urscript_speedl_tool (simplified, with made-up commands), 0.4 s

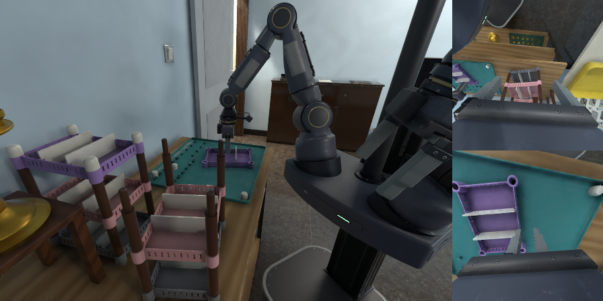R 9 399 840, 0 100 0, -4 0 -100, 25. L 237 169 291, -39 91 12, -29 0 -96, 110. Base. Camera 1273, 0 43 90, 100 0 0

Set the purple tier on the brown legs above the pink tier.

right: speedl(in_tool([0.002, -0.066, 0.082, 0.00, 0.02, 0.01]), a=5)
right: rq_move(198)
left: speedl(in_tool([-0.001, 0.000, 0.000, 0.00, 0.00, 0.00]), a=5)
left: rq_move(0)
set_base([0.000, 0.000, 0.000])
